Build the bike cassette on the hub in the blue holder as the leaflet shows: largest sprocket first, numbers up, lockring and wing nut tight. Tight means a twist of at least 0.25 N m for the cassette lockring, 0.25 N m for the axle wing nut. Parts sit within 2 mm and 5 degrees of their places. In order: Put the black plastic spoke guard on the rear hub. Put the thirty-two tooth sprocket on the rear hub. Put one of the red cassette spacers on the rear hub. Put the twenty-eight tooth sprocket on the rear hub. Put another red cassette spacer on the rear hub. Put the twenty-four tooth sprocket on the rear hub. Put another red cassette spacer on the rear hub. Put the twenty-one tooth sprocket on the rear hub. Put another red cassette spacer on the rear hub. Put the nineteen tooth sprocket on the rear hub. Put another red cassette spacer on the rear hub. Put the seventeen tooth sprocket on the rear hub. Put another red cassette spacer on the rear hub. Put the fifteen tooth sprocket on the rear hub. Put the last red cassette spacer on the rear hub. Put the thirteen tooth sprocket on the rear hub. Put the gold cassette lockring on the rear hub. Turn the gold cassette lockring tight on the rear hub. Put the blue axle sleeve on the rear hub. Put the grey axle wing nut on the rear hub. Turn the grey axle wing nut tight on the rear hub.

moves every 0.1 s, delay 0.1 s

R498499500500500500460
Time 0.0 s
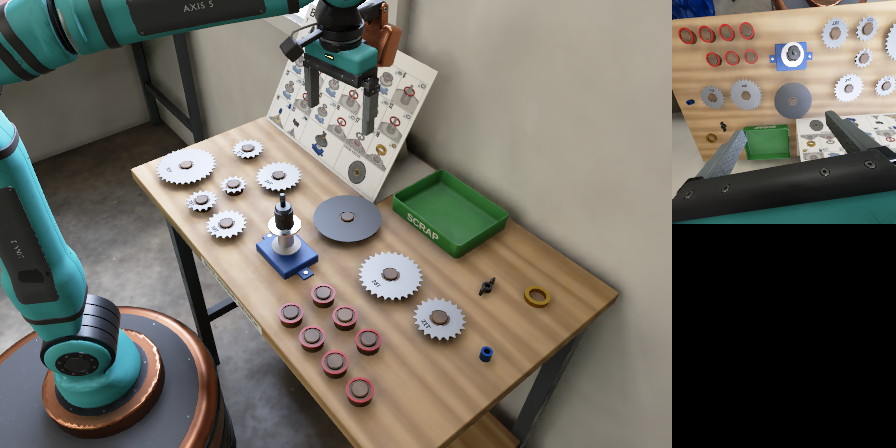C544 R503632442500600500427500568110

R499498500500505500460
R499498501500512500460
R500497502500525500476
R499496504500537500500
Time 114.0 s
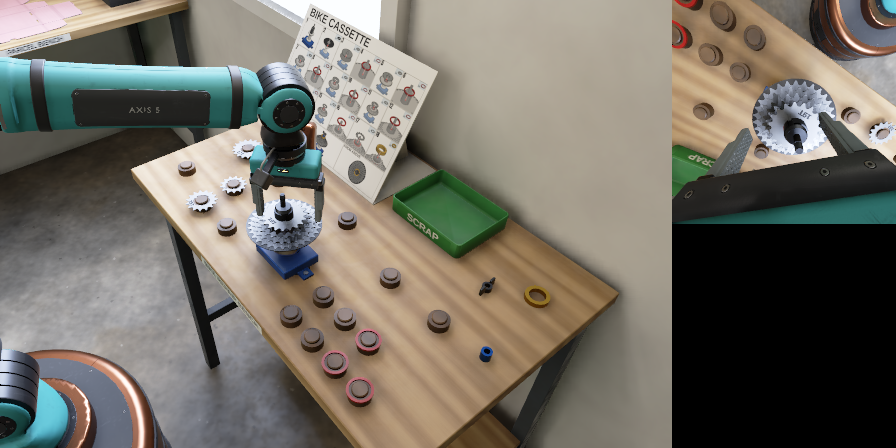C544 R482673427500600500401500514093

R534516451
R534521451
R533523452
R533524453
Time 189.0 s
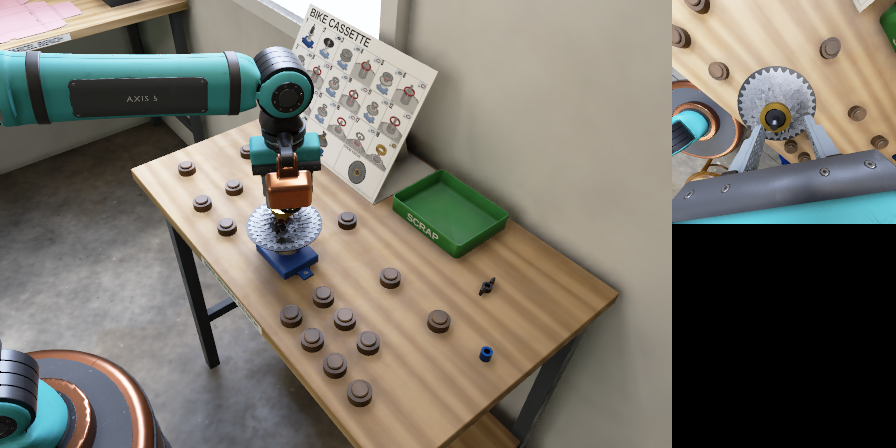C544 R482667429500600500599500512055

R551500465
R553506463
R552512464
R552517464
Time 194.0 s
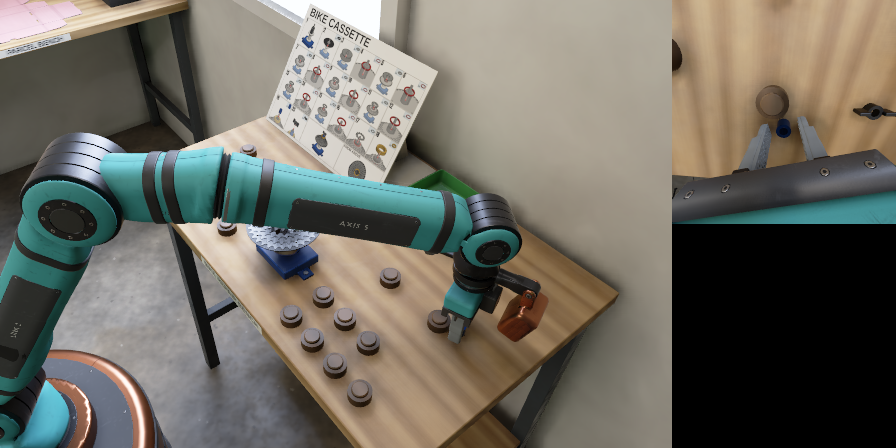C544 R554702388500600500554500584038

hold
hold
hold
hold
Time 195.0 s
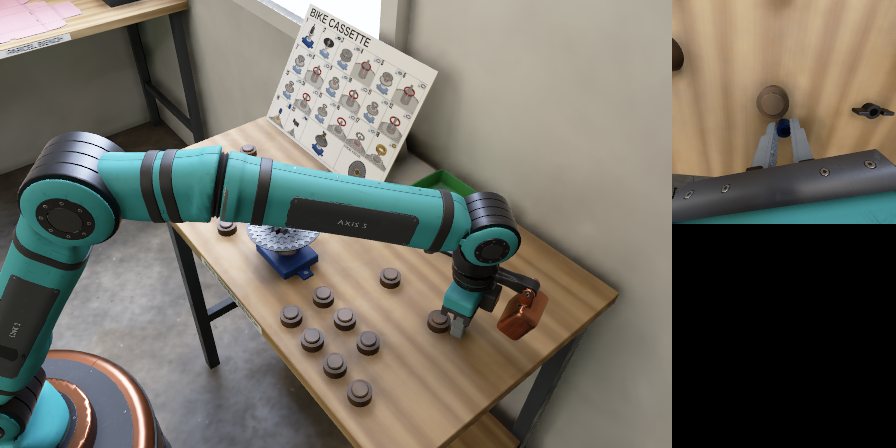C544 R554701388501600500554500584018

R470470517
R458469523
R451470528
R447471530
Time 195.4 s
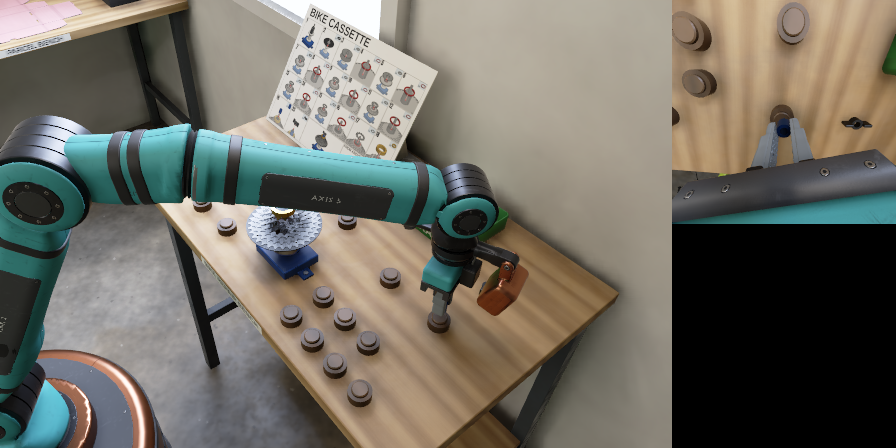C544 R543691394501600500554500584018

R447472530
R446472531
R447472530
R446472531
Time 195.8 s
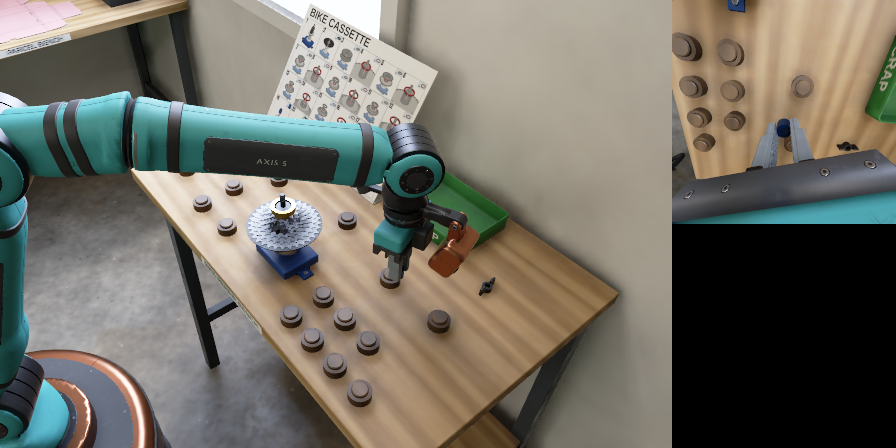C544 R525682405501600499554500584018

R446472530
R446472530
R447472530501500501500
R447472530
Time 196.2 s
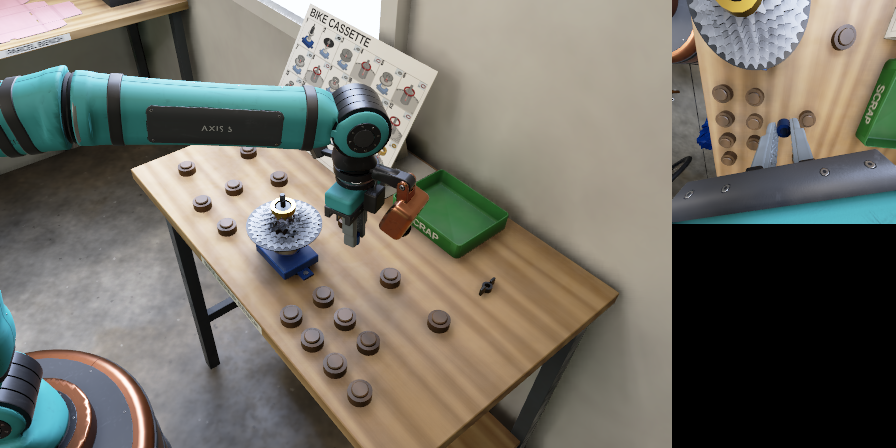C544 R507673415501600499554500584018

R447472531
R446471531
R449475528
R455482525
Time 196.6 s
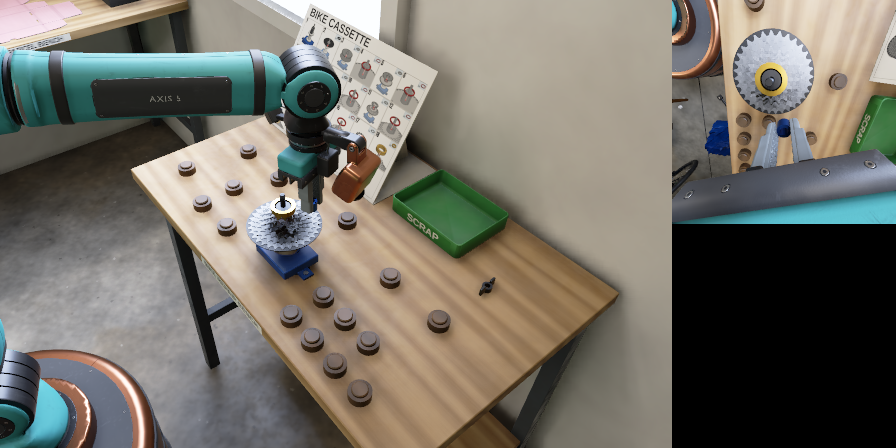C544 R489663426501600500554500584018

R467493518
R481502511
R491506505
hold
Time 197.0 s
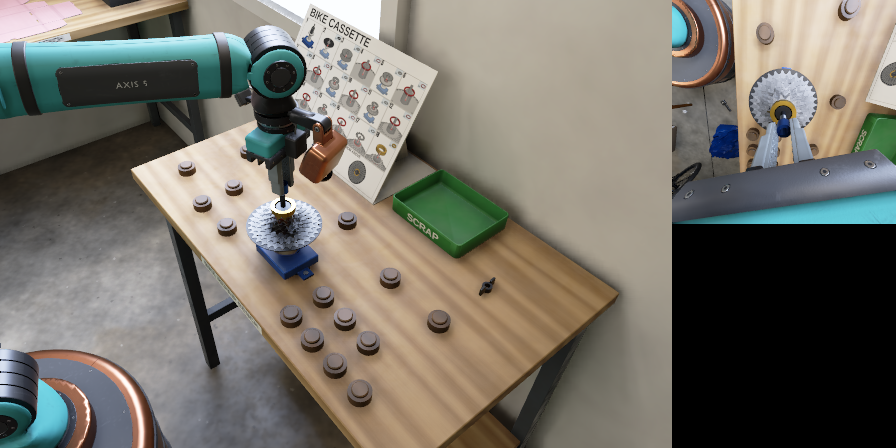C544 R478661432500600500554500584018

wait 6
R498499499
R498500499
R498502499
R499503500
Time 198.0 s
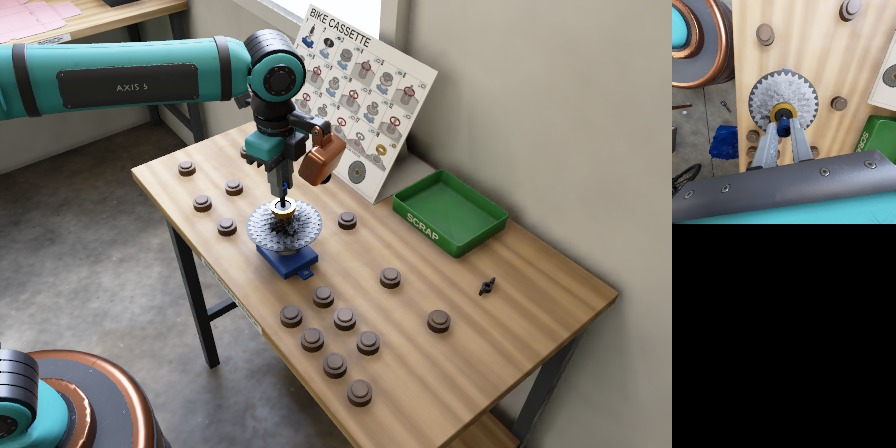C544 R478662432500600500554500584018

hold
hold
hold
R498502499
R498505499
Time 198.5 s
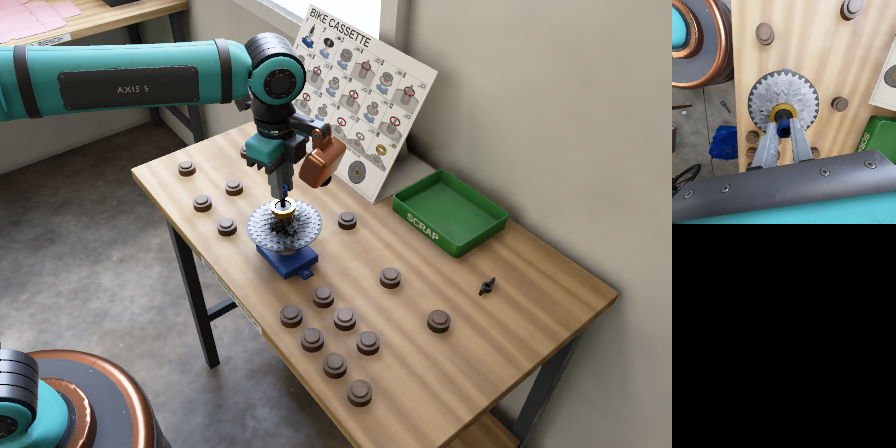C544 R478664432500600500554500584018

R499510500
R499513500
R499513500
R499509500
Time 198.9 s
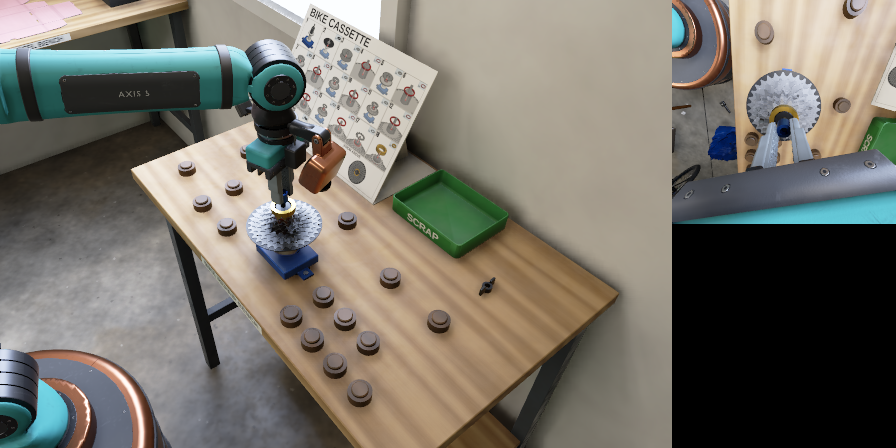C544 R478667432500600500554500584018

R499504500
hold
hold
hold
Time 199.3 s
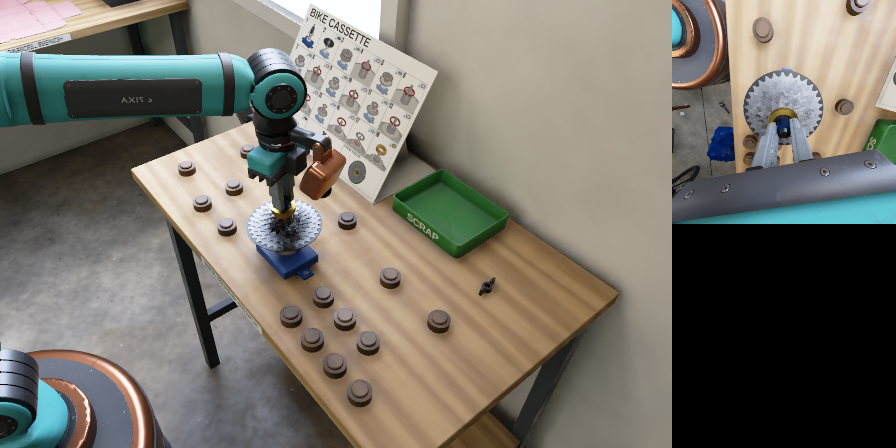C544 R478670432500600500554500584018

R498499500500500500511
hold
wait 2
R500495499
R501490499
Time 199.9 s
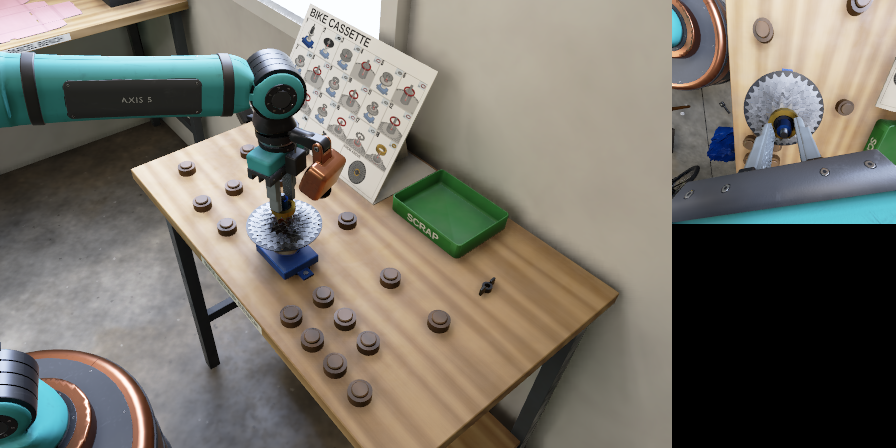C544 R478670432500600500554500584029

R509486497500496499500
R521484495500491499500
R537487492500485500510
R550492489500481500500
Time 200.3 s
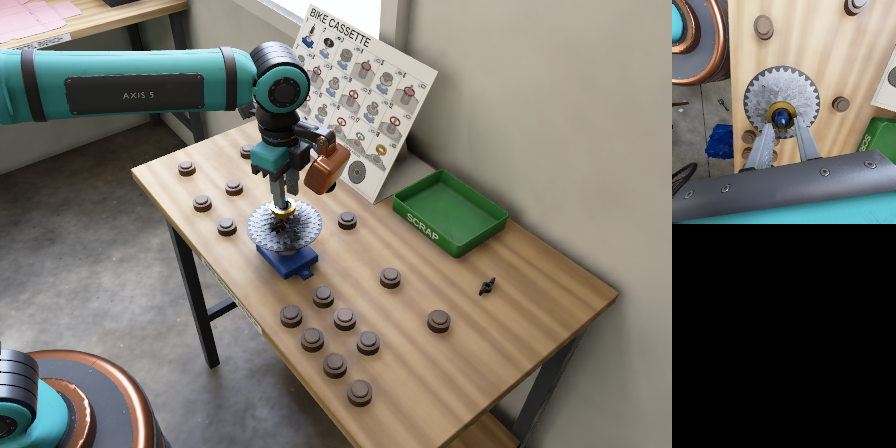C544 R481666432501600500551500586029

R557500487499478500500
R559506486499476499500
R558513486500476500500
R557519487500476500500
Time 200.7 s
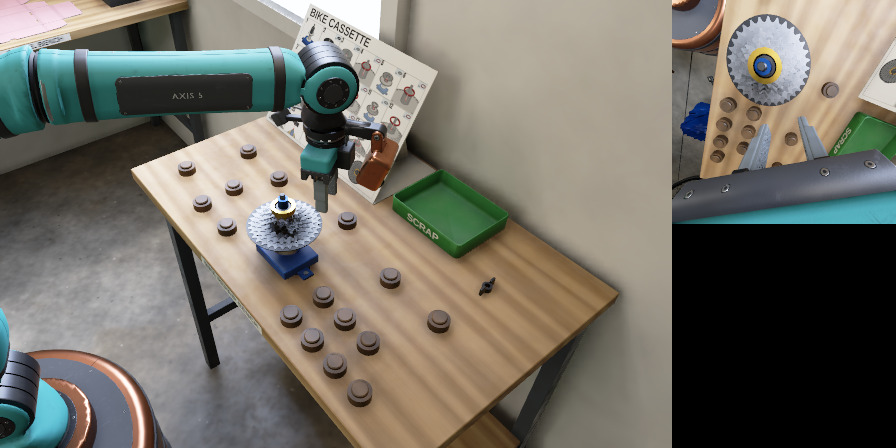C544 R500665427500600500527500596039

R556523487500476500500
R555524487500476499500
R555524487500476499500
R555524487500476499500
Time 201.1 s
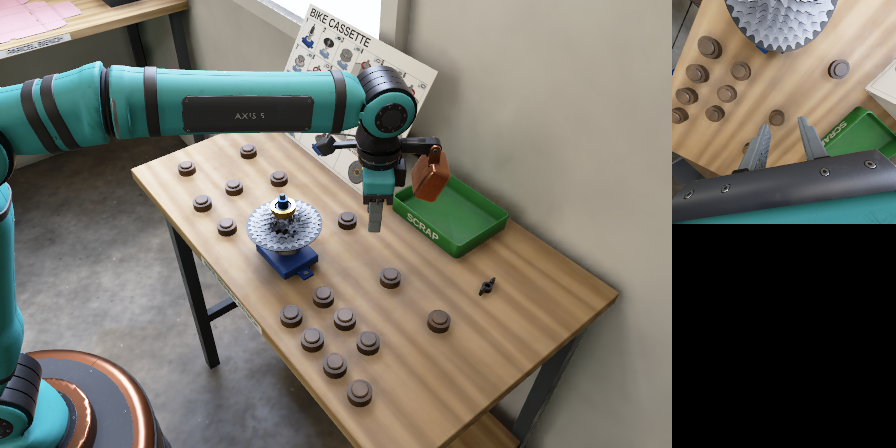C544 R520673423500600500498500600039

R556525487500476499500
R556525487500477499500
R556524487500477499500
R555524487500477500500
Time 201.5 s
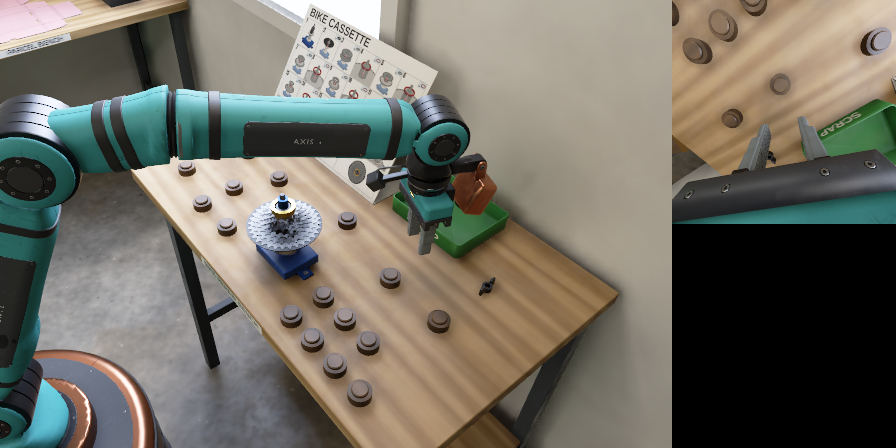C544 R538681419500600500472500596039

R554524488500476500500
R553524488500477500500
R547520489500480499500
R536515491500484499500
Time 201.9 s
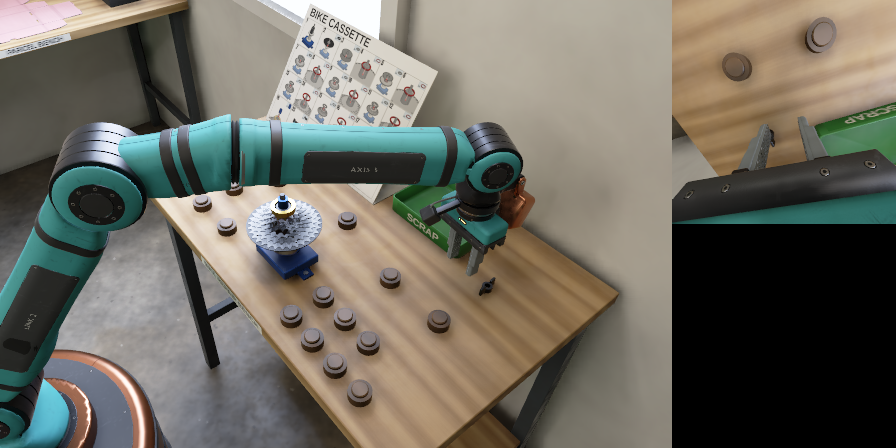C544 R560691414499600500443500582039

R522509495500490499500
R510503497
hold
hold
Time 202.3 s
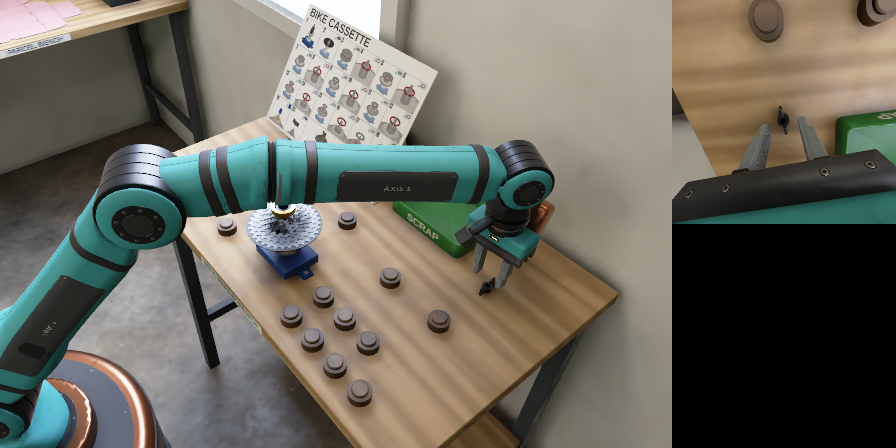C544 R570696411500600500432500573039

hold
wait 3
R499502500500499500500
R499505501
R499512501
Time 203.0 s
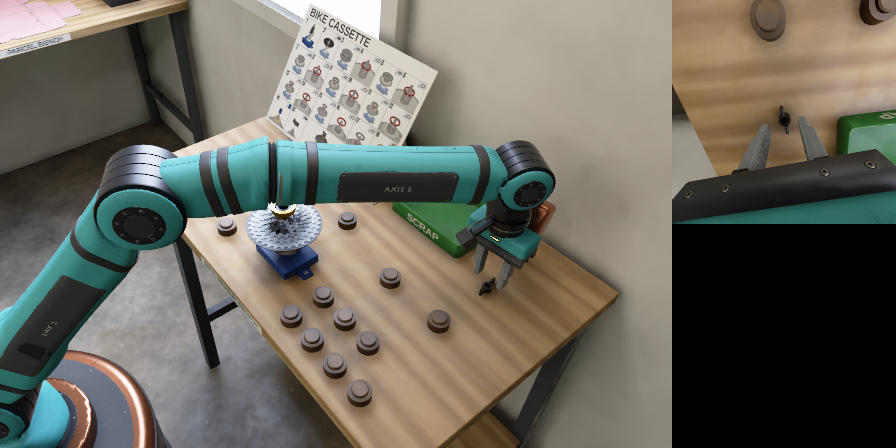C544 R570696411500600500432500573039

R499515501
R499515500
R499511500
R499505500
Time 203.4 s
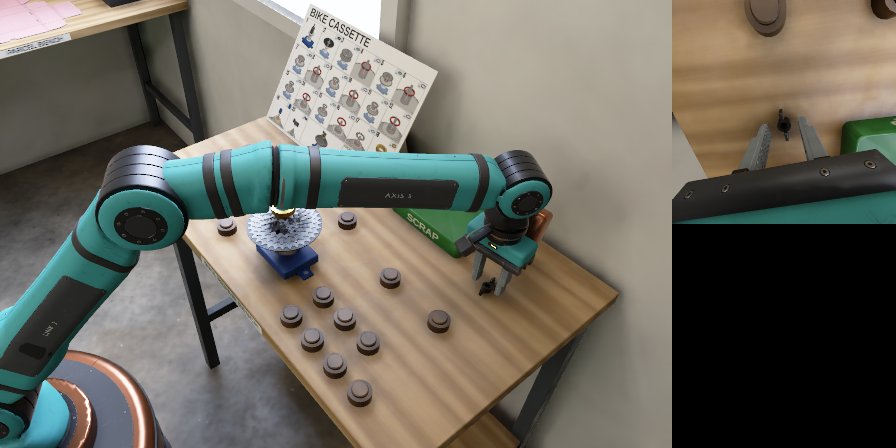C544 R570701411500600500431500572039

hold
hold
R499499500500500500461
hold
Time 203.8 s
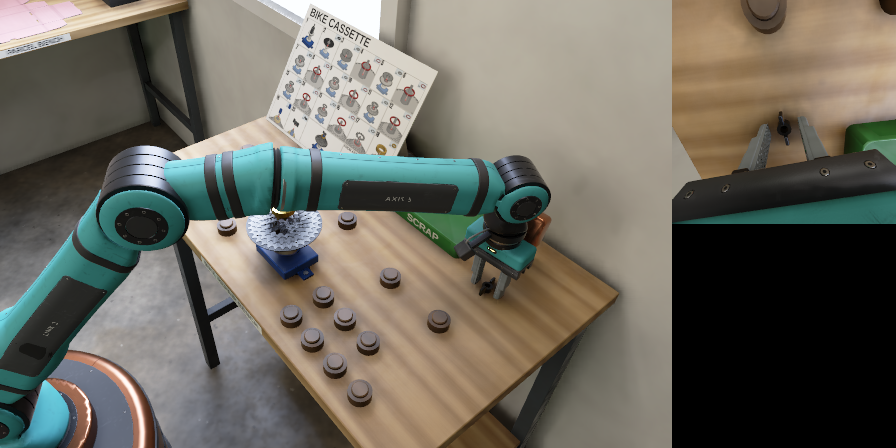C544 R570703411500600500431500572039

hold
hold
R498497500
R498493500
R496487501
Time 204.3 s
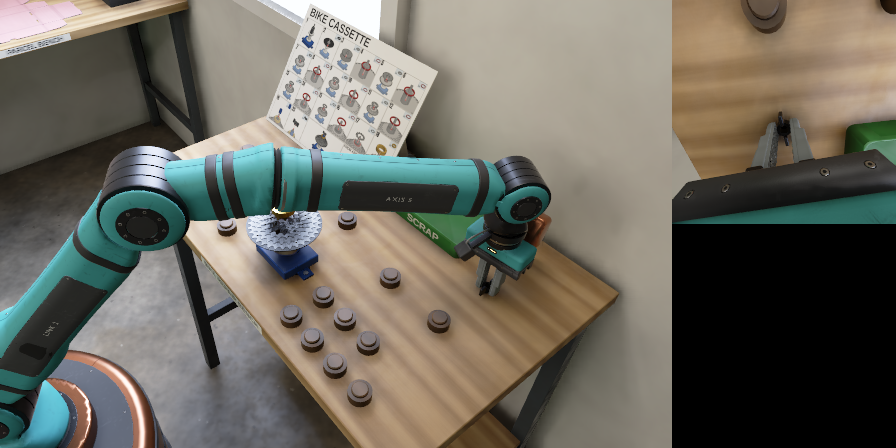C544 R570703411500600500431500572018

R488479503
R477474505
R462471508
R451471510
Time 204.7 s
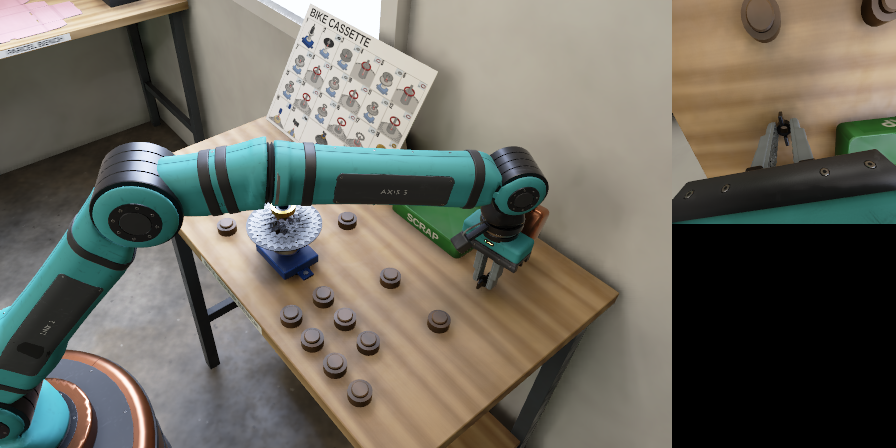C544 R567698412500600500431500572018

R444473512
R441474513
R441474513
R441474513
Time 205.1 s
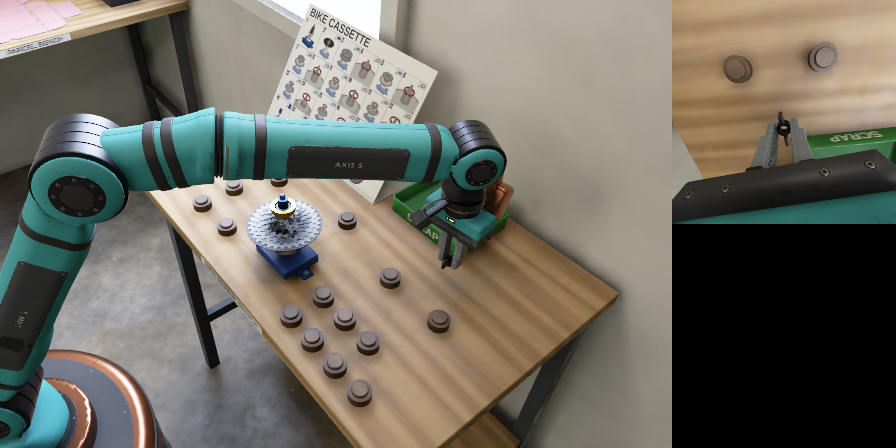C544 R550689416500600500431500572018

R441474512
R442474512
R442474512
R441474513
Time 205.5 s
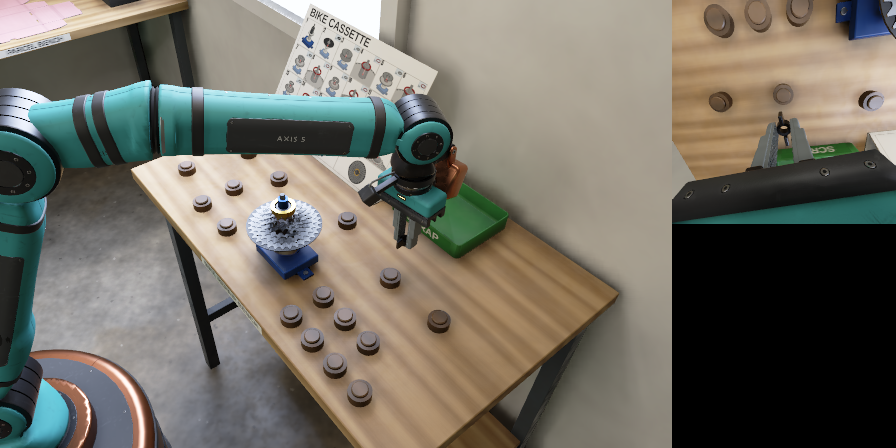C544 R529680420500600500431500572018

R441474513
R441474513
R442474513
R442474512
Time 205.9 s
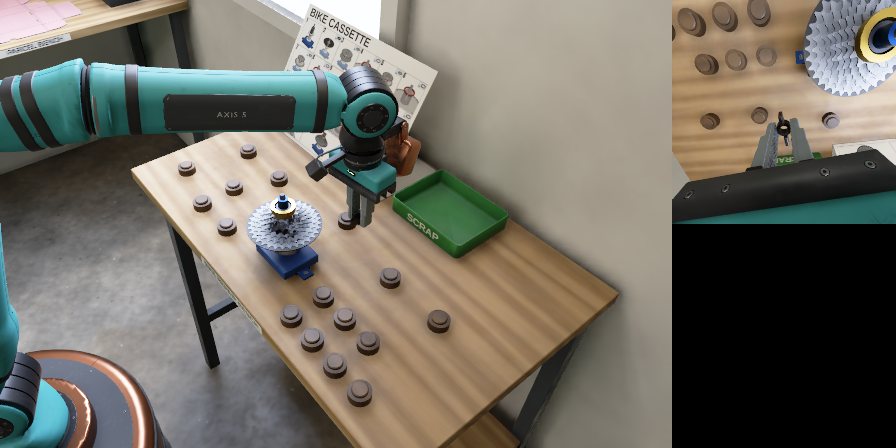C544 R509672425500600500431500572018

R441474513
R442476512
R449482511
R459490509
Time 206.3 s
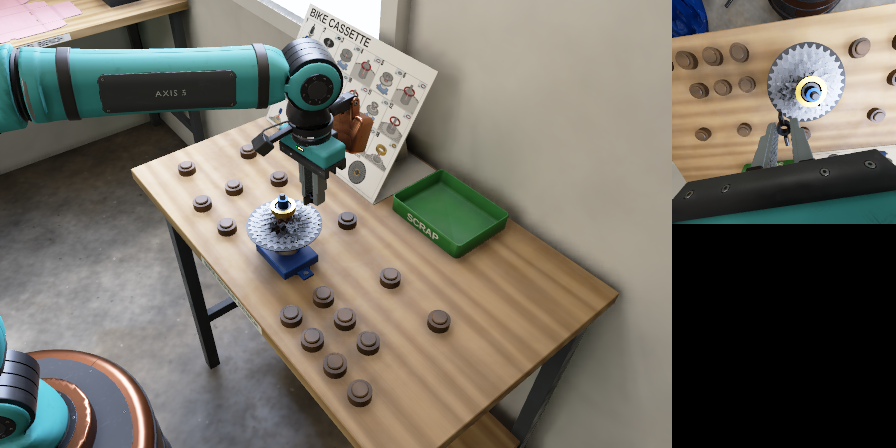C544 R489663430500600500431500572018

R473500506
R485505503
R494505500
R498502500
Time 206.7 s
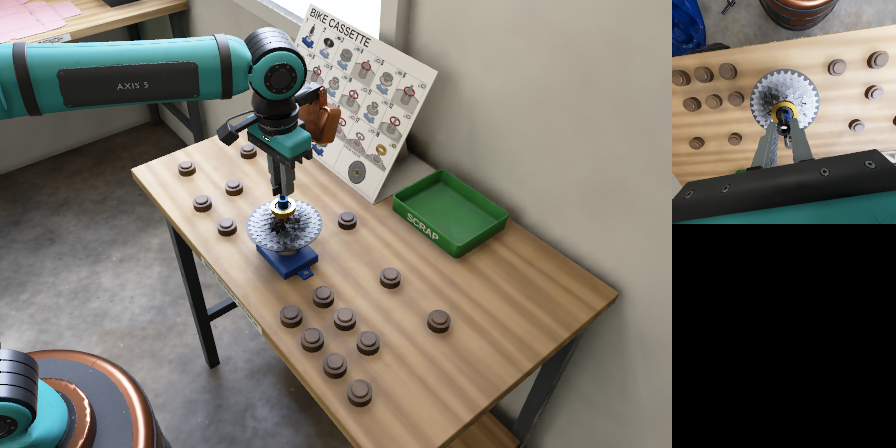C544 R478662432500600500431500572018

hold
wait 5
R498500500
R498502500
R498504500
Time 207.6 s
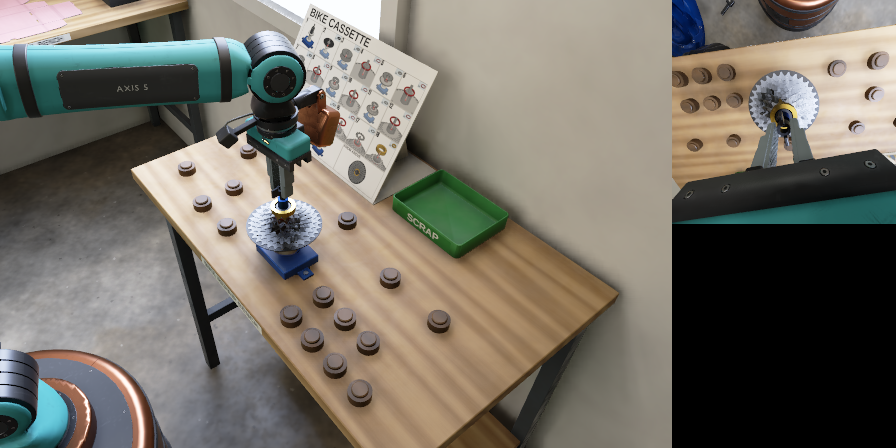C544 R478663432500600500431500572018

R499505500
R499504500
hold
R498500500
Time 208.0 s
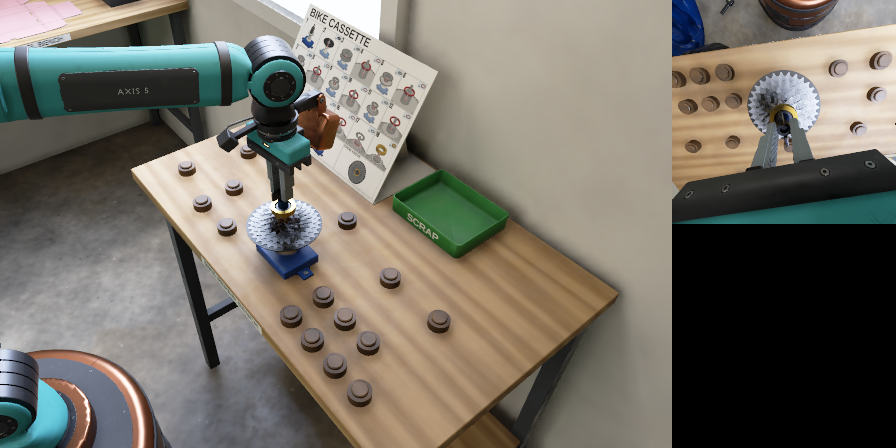C544 R478665432500600500431500572018

hold
hold
R498500500500500500537
hold
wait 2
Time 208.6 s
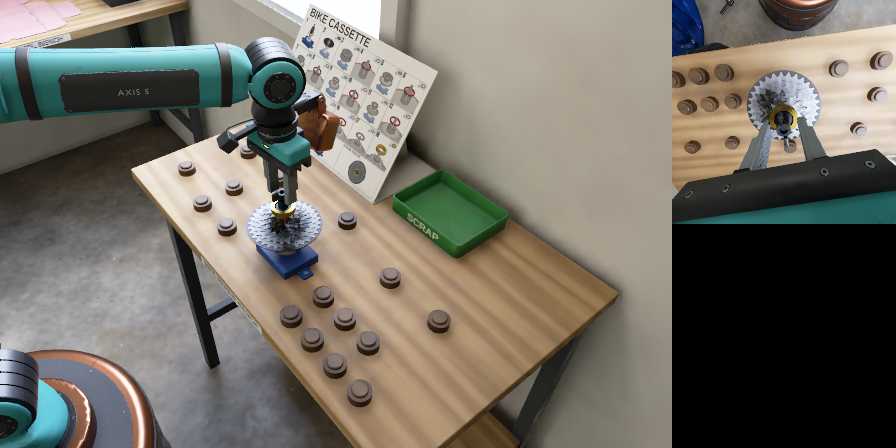C544 R478665432500600500431500572048

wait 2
R501498498500498500500
R506497494500495500500
R513497496500494500500
R521497504
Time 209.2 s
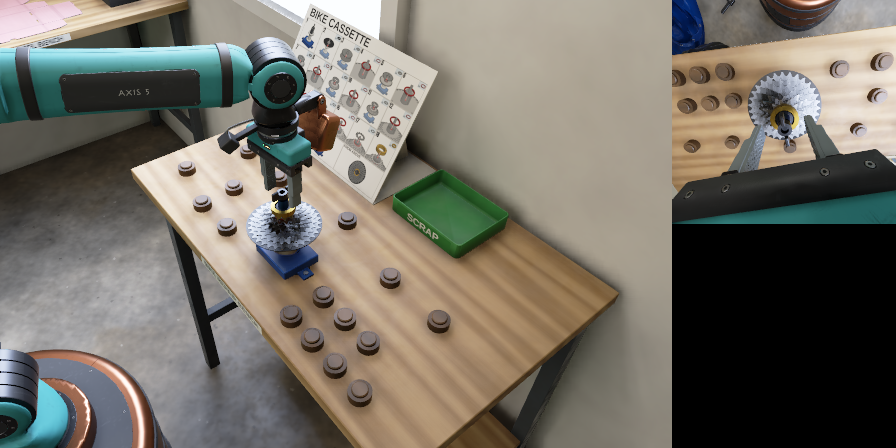C544 R478665432500600500429500571055

R525499507
R527499500
R520499486
R510498475500500499500
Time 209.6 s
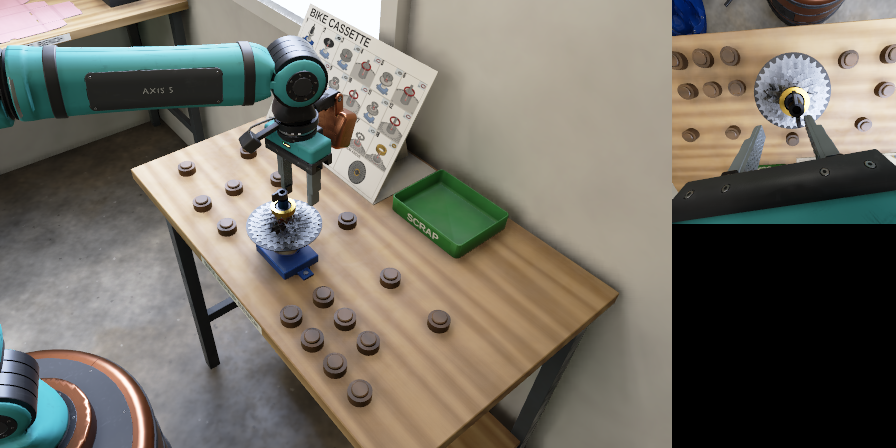C544 R487665433499600500427500568055

R497498470
R484498470
R474498478
R468498489
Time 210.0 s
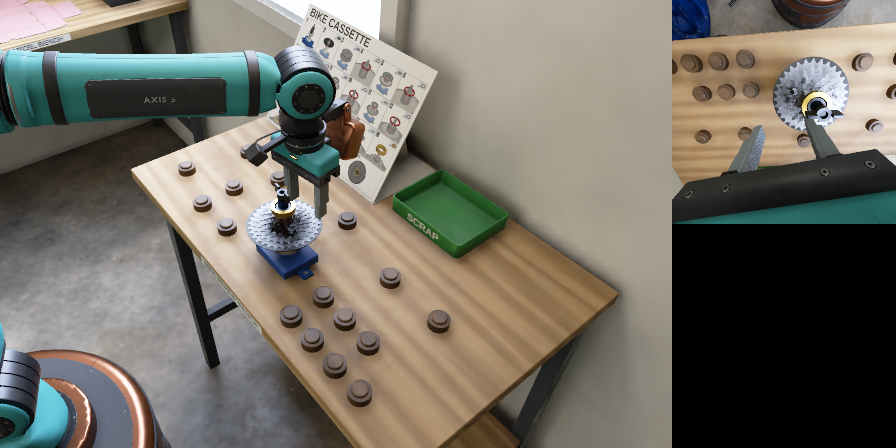C544 R488665424500600500427500569055

R470499504
R477499518
R491499527
R504499531
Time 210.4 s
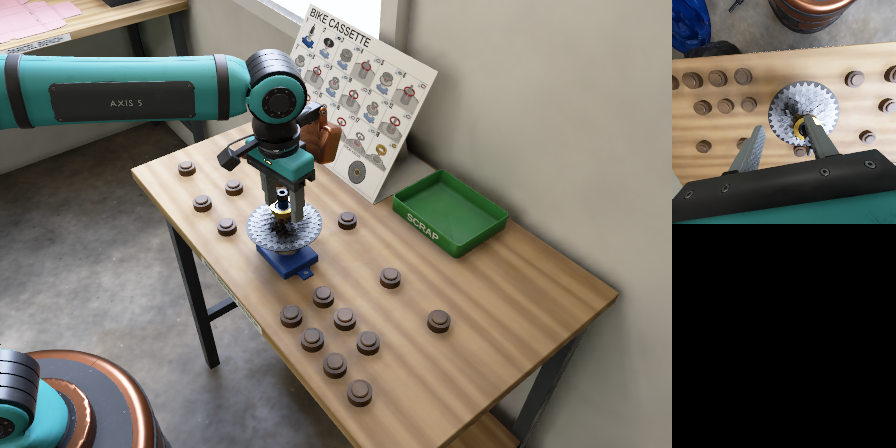C544 R479665423501600500427500569054

R517499528
R526499519
R529500505
R526499490
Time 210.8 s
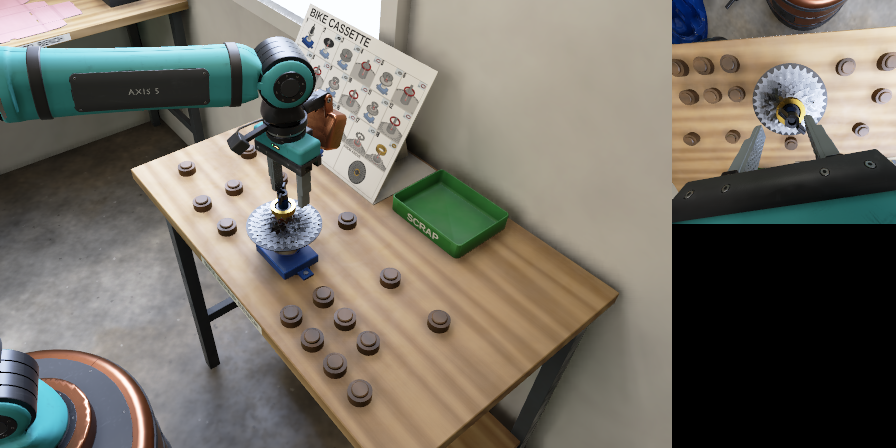C544 R483665433500600500427500568055

R515499478
R502498471
R488499470
R476498474
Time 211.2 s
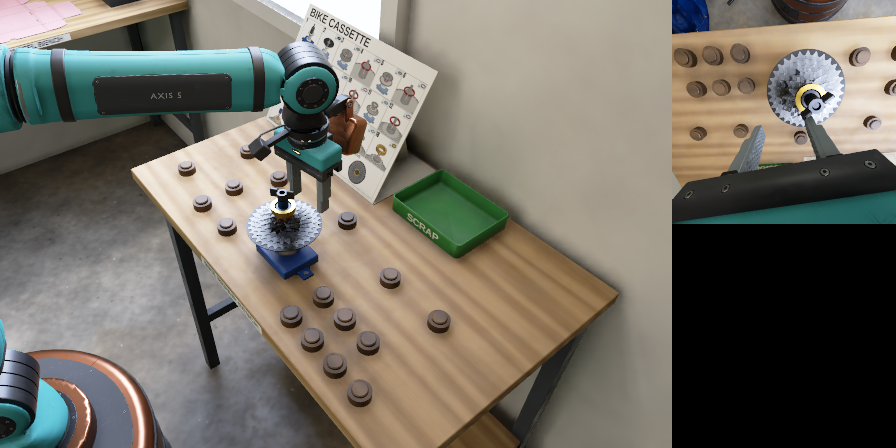C544 R490665427500600500427500568055

R470498485
R468498499
R475499514
R486500525
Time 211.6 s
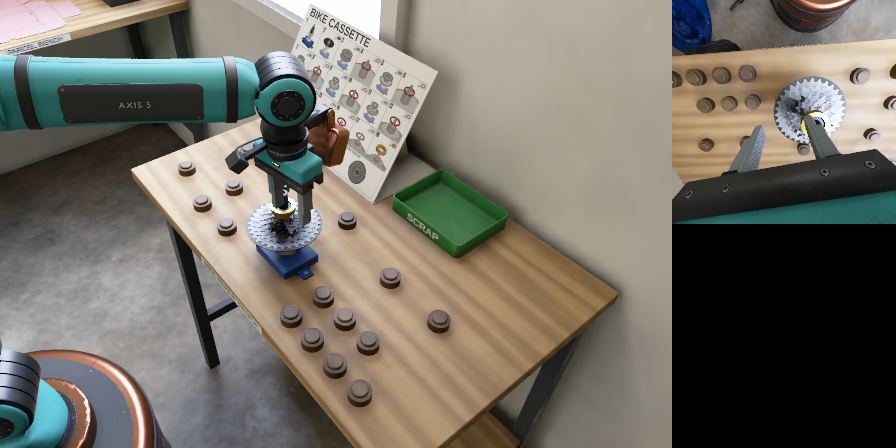C544 R481665421501600500427500569055

R500499530
R513499530
R523499522
R529499511
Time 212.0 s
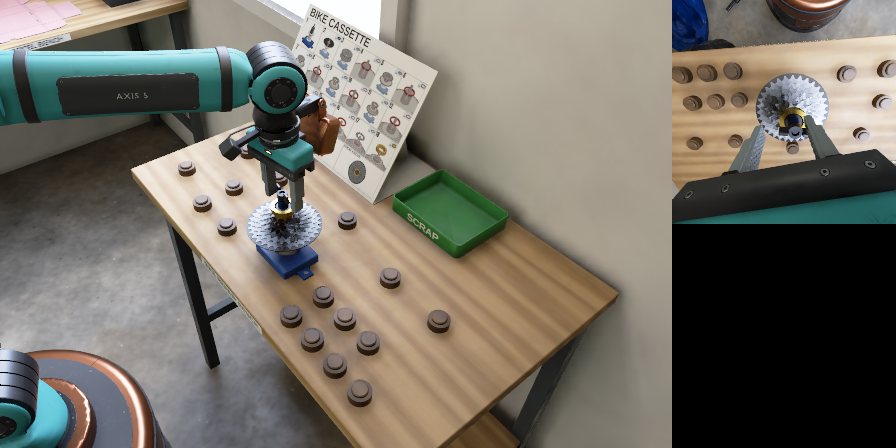C544 R480665430500600500427501568055

R527499496
R520499482
R507499473
R493499468
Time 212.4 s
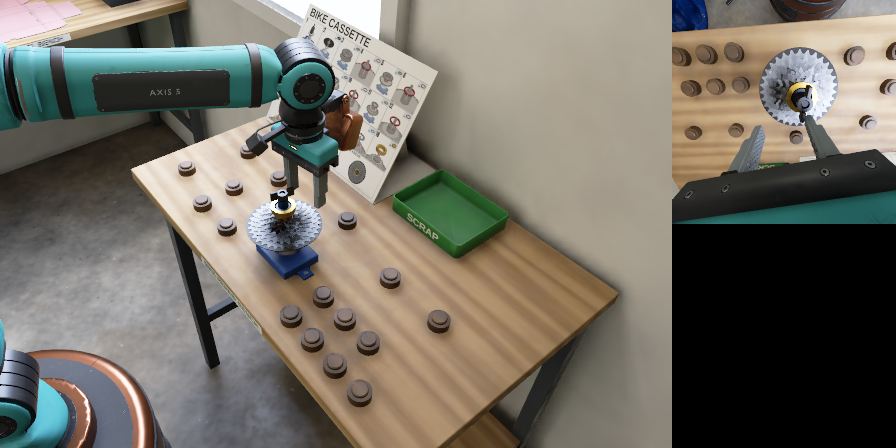C544 R489665431500600500427500568056

R480498472
R471498480
R468498494
R471499508
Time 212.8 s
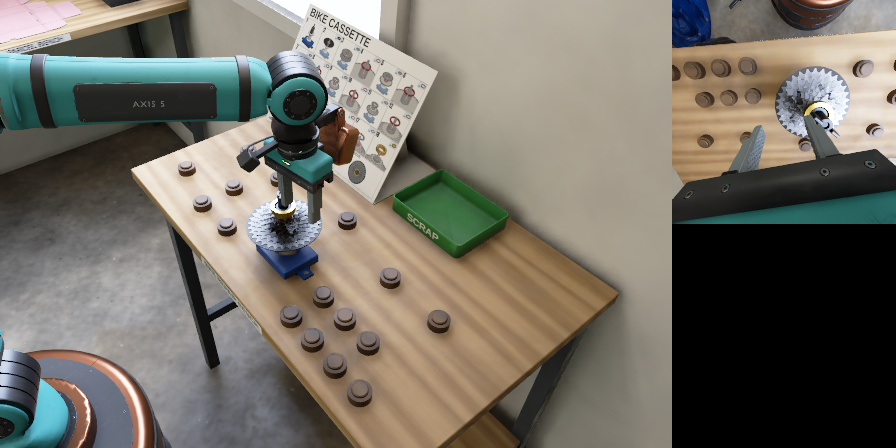C544 R485665421500600500427500569055

R482499521
R495499529
R509499531
R520499526
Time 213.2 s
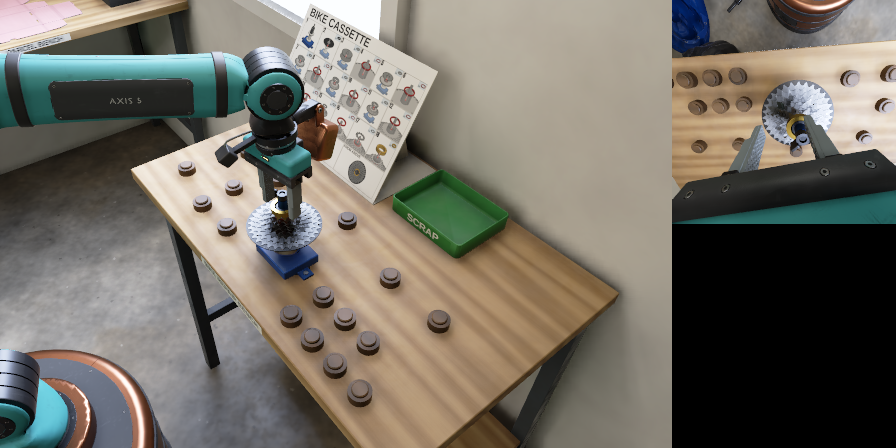C544 R478665426501600500427501569054

R527499515
R529499501
R522499486
R512499475
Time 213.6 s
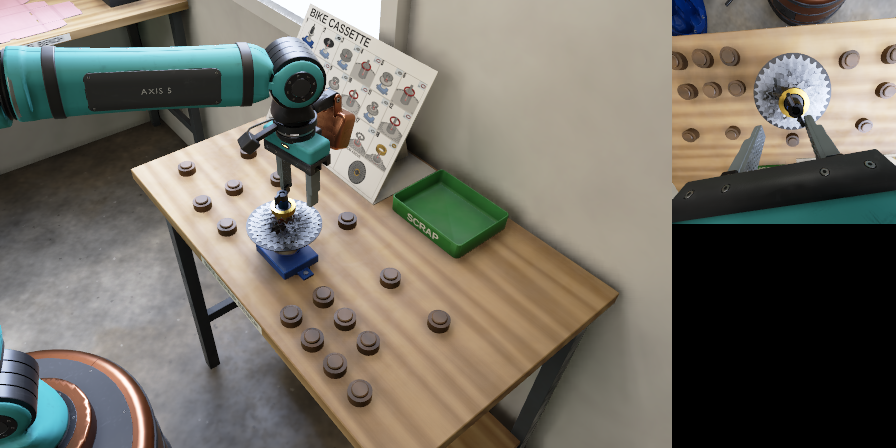C544 R486666433500600500427500568055

R498499470
R484498470
R474498478
R468498488
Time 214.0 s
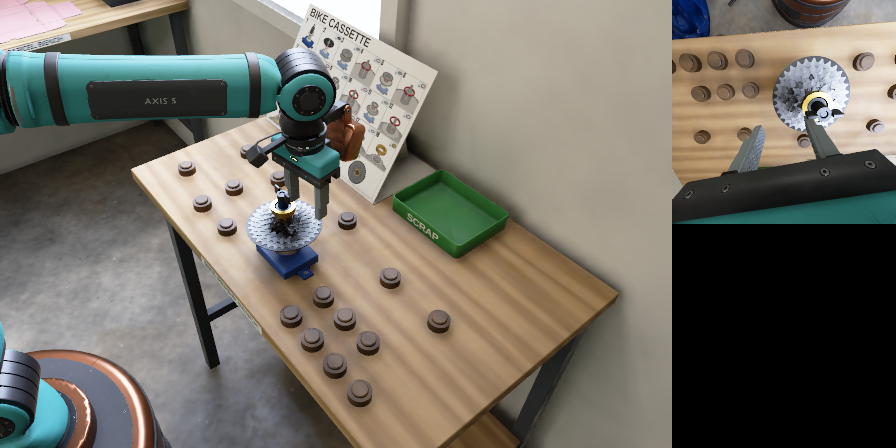C544 R488666424500600500427500569055

R470499503
R477499518
R490499527
R504499531
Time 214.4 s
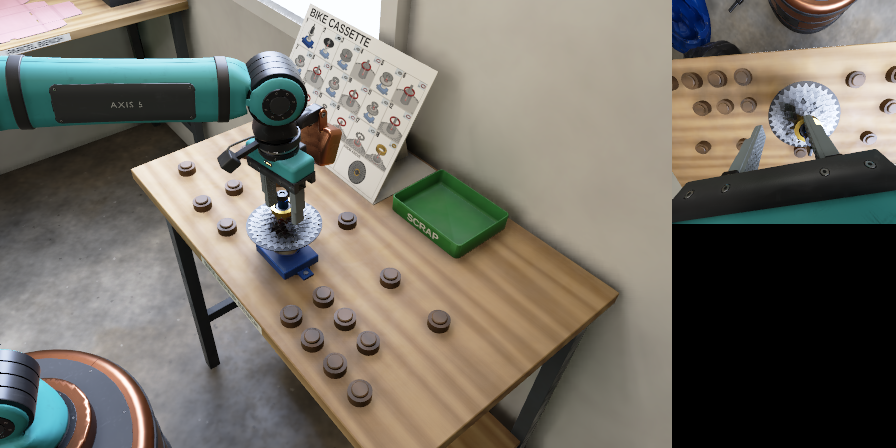C544 R479666423501600500427500569054

R516499527
R525499517
R515499508
R489499501
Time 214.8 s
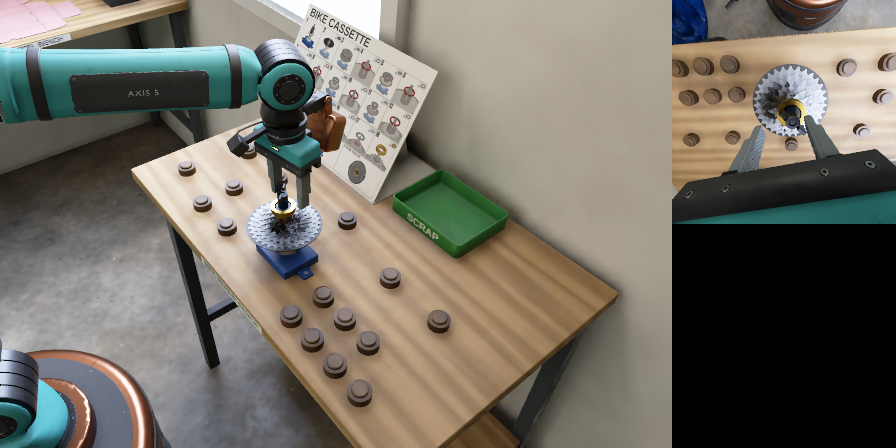C544 R482666432500600499427500568055

R473498499
R475498499
hold
hold
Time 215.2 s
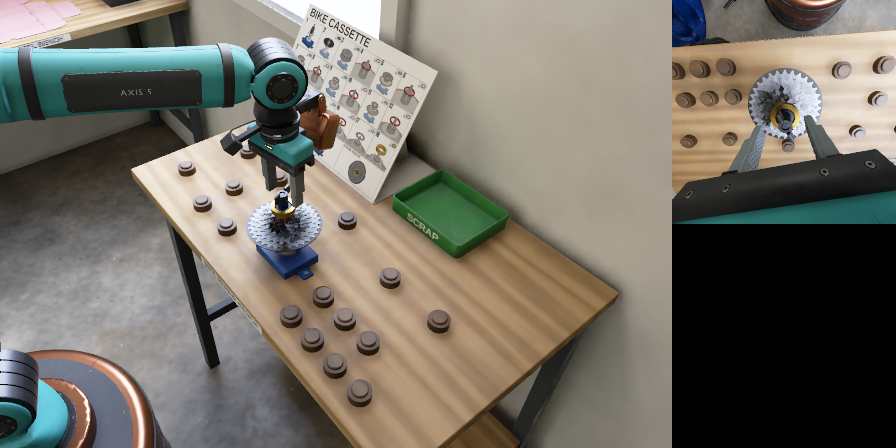C544 R478665432501600500427500568055

hold
hold
hold
R499498500500500500460
R499498500500500500460
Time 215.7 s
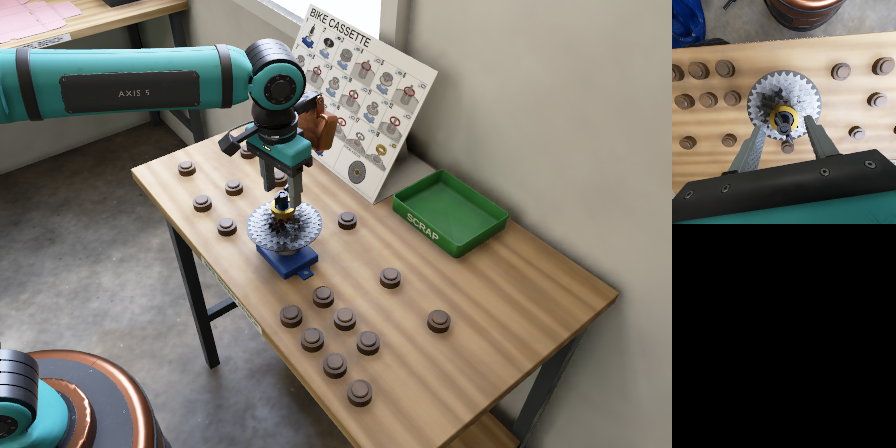C544 R478666432500600500427500568055

R499498500500500500460
R498499500500500500470
hold
hold
